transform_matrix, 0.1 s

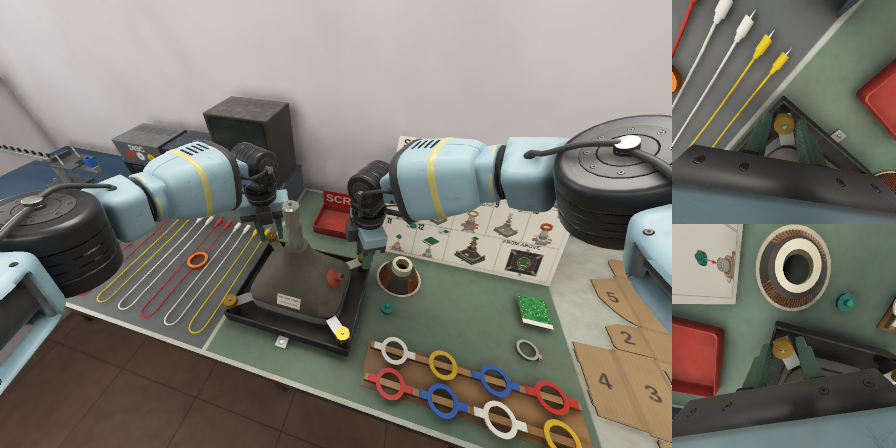R 584 -69 67, -1 0 -100, -98 -21 1, 33. L 656 162 70, 0 0 -100, 20 -98 0, 33. Base. Head 0 44. Camera 195 0 555, 72 0 -70, -1 -100 0
right matrix: 0.210 -0.978 -0.010 0.584 -0.978 -0.210 0.004 -0.069 -0.006 0.009 -1.000 0.067; gripper: 0.033
left matrix: 0.979 0.205 0.000 0.656 0.205 -0.979 0.004 0.162 0.000 -0.004 -1.000 0.070; gripper: 0.033
base: 0.000 0.000 0.000
head: -0.006 0.772

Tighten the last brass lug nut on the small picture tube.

right matrix: 0.638 -0.770 -0.012 0.584 -0.770 -0.638 0.004 -0.069 -0.011 0.006 -1.000 0.067
left matrix: 0.774 0.634 -0.002 0.656 0.634 -0.774 0.003 0.162 0.000 -0.004 -1.000 0.069
